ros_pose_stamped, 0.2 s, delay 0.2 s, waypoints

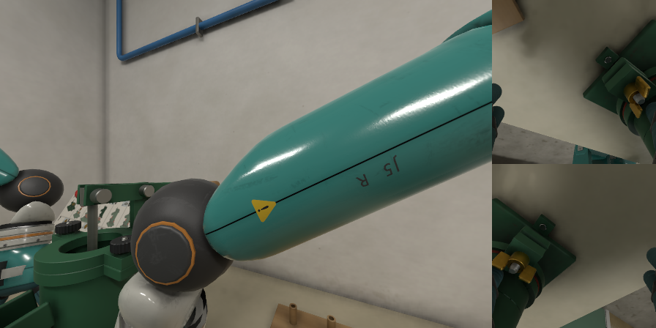R 267 194 85, -9 29 -95, -73 -67 -14, 126, tips 0 -76 145, 12 74 146, -12 74 146. L 269 425 87, -16 -26 -95, 55 -82 13, 126, tips 0 77 145, 12 -74 146, -12 -74 147. Base. Head 25 0. Camera 190 38 355, 91 42 0, 42 -91 0
right_pose: {position: {x: 0.2665, y: 0.1941, z: 0.0850}, orientation: {x: -0.909, y: 0.387, z: 0.099, w: 0.117}}
right_gripper: {position: 0.1261}
right_thumb: {thumb_x: 0.0000, thumb_y: -0.0756, thumb_z: 0.1452}
right_index: {index_x: 0.0115, index_y: 0.0740, index_z: 0.1463}
right_middle: {middle_x: -0.0115, middle_y: 0.0738, middle_z: 0.1465}
left_pose: {position: {x: 0.2691, y: 0.4249, z: 0.0871}, orientation: {x: 0.948, y: 0.278, z: -0.115, w: 0.102}}
left_gripper: {position: 0.1261}
left_thumb: {thumb_x: 0.0000, thumb_y: 0.0766, thumb_z: 0.1449}
left_index: {index_x: 0.0115, index_y: -0.0738, index_z: 0.1464}
left_middle: {middle_x: -0.0115, middle_y: -0.0741, middle_z: 0.1467}
base: {forward: 0.0000, left: 0.0000, turn_left: 0.000}
head: {pan: 0.435, tilt: -0.001}

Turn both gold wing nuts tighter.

right_pose: {position: {x: 0.2692, y: 0.1909, z: 0.0817}, orientation: {x: -0.909, y: 0.387, z: 0.098, w: 0.118}}
right_thumb: {thumb_x: 0.0000, thumb_y: -0.0755, thumb_z: 0.1459}
right_index: {index_x: 0.0115, index_y: 0.0736, index_z: 0.1462}
right_middle: {middle_x: -0.0115, middle_y: 0.0742, middle_z: 0.1464}
left_pose: {position: {x: 0.2632, y: 0.4233, z: 0.0819}, orientation: {x: 0.949, y: 0.274, z: -0.118, w: 0.098}}
left_thumb: {thumb_x: 0.0000, thumb_y: 0.0782, thumb_z: 0.1440}
left_index: {index_x: 0.0115, index_y: -0.0740, index_z: 0.1467}
left_middle: {middle_x: -0.0115, middle_y: -0.0738, middle_z: 0.1466}
base: {forward: -0.0001, left: -0.0001, turn_left: 0.000}
head: {pan: 0.434, tilt: 0.001}
